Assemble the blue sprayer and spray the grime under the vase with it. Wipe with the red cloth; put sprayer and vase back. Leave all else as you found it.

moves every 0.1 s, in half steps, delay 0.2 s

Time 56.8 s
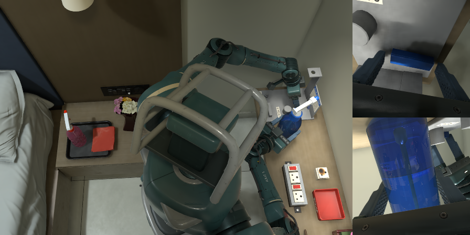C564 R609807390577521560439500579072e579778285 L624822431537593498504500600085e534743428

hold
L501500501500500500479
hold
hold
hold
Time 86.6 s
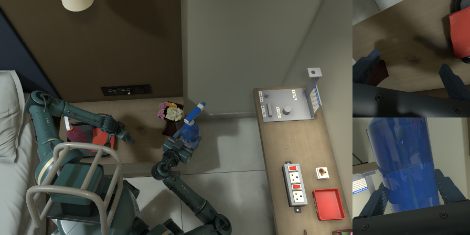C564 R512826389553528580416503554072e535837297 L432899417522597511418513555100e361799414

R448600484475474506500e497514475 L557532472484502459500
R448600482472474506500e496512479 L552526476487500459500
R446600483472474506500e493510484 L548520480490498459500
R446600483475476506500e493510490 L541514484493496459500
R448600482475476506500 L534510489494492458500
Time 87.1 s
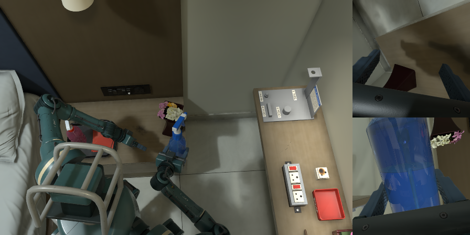C564 R498854385531550581405509530072e534841290 L448909410557582496431550553100e366809414

R446598480475474506500 L525506494497490458500
R446598480475474506500 L517504497499488459500
R446598480475474506500e489506511 L508502503501486459500
R448598484473474507500e487502521 L500500506503484460500
R449596497472472506500e483500537 L489496508506480463500
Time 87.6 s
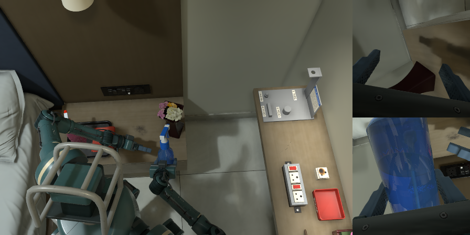C564 R483882380509570571400509505072e531844288 L456912408584555498453574547100e361825404

R449594511470470507500 L482494510508478463500
R456588533469470506500 L469494511511478463500
R463580551469470506500 L460492511513476465500
R466576554470472504500 L451492510514474469500
R469562559475476506500 L448490507516476473500
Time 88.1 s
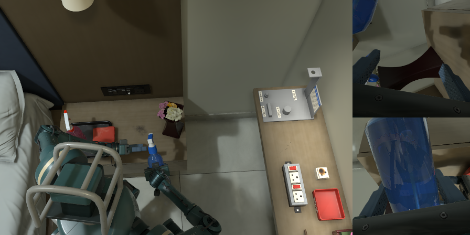C564 R470908382489586550403500477071e525844300 L453911410596522517473584546100e358837393

R482536544484484504500 L460492503511482483500
R493510518 L483496503504492493500
hold
hold
hold
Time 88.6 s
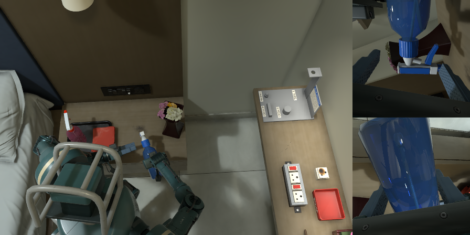C564 R463922393478593530409491460071e511841318 L442909411594500534481584551100e356842385

R500498500497500500500 L501500499
hold
R500498500500500500500 L501500499
L501500499
L501500499
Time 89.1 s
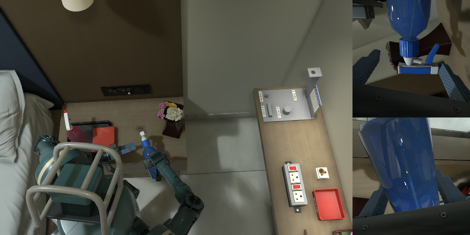C564 R463922393478593529409491461071e510841318 L442909411594500534481584551100e356842385

hold
hold
R499492504508500503490 L500496503497500497500
R499484507517502508500 L497494506494500497500
R497482508521504510500 L497492508494500497500
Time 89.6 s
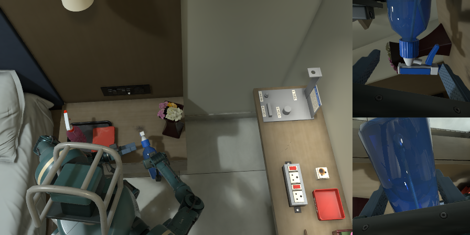C564 R463922393478593530409491461071e511841317 L442909411594500534481584551100e356842385

R497484508520502508500 L499492507494500497500
R497488506511500506500 L499496504496500499500
hold
R500496500501500501504
R500498500
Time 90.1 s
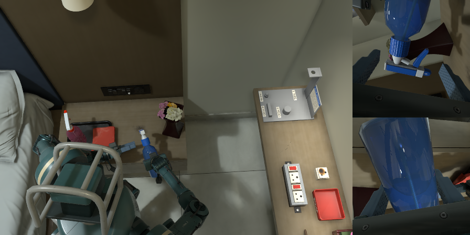C564 R463919395473586543409490461069e515843312 L442907413594500534483587547100e356841385

hold
hold
hold
hold
hold
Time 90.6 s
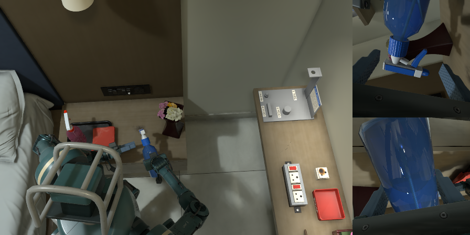C564 R463918395472585544409490461070e515843312 L442907413594500534483587547100e356841386

L499498501
hold
hold
hold
L530496510500498500496e514504508
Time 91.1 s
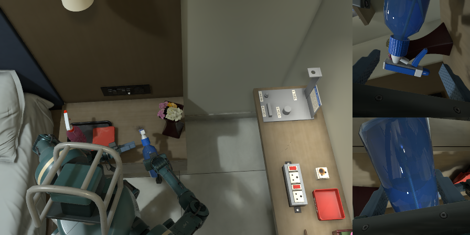C564 R463918395472586544409490461070e515843312 L442907413594500534483587547100e356841386

L558490518499496501500
L565490520
L555496516
L547498516500498500500
L540498514
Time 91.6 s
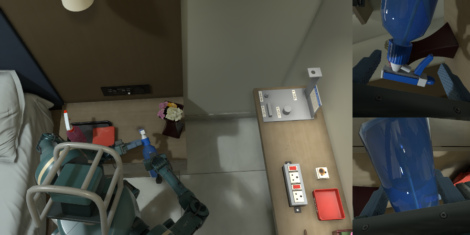C564 R463918395472586544409490461070e515843312 L451906416593500536482587546096e360843387

L523500508
hold
hold
hold
L500492497500500500461
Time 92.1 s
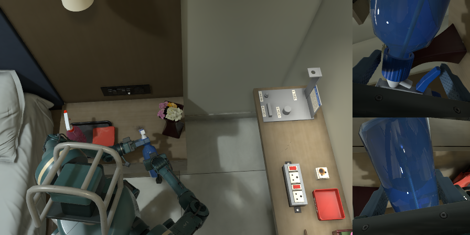C564 R463918395472586544409490461070e515843312 L459905419593500537482587546096e365845388

L503486494
L501490496
hold
hold
hold
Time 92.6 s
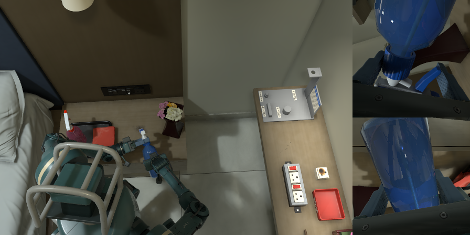C564 R463918395472585544409490461070e515844312 L459903418593500537482587546080e363844388

R499494501503500500500
hold
L497504500501500501492
R500494500
hold
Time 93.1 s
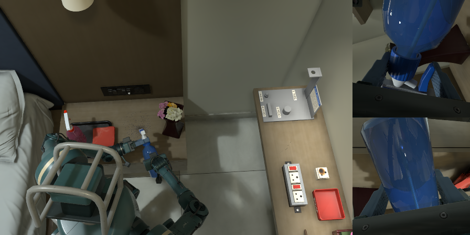C564 R463919395473586543408490461070e514843312 L460903418593500537482587546064e363844388

L499506501500500503522
L499514504
L497518506
hold
L497506503500500500500
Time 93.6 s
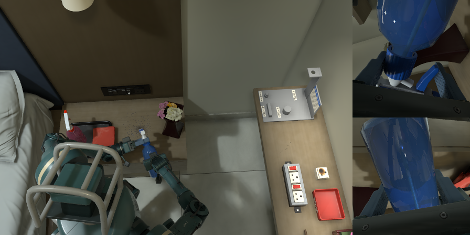C564 R463918395473586543408491461070e515843312 L459904419593501537481587546082e363845388

hold
hold
hold
hold
L500494497500500500470
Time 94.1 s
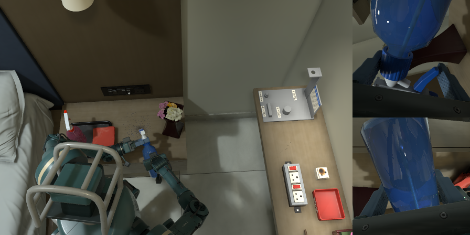C564 R463919395473586543408491461070e515843312 L459905419593500536482587546087e365845388

L501488493
L503488494
hold
hold
hold
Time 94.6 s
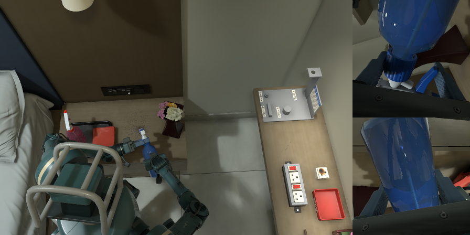C564 R463919395473586544408491461070e515844312 L460903418593500536482587546071e363845388

hold
L497502503501498501492
hold
hold
L497510508501500501522
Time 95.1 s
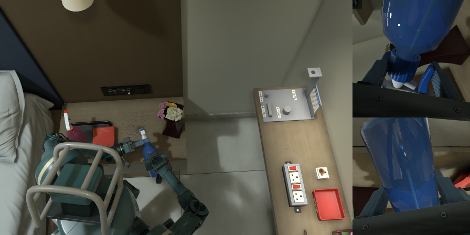C564 R463919395473586543408491461070e514843312 L460903418593500536482587546064e363844388

L497518511
L494516511
hold
hold
hold
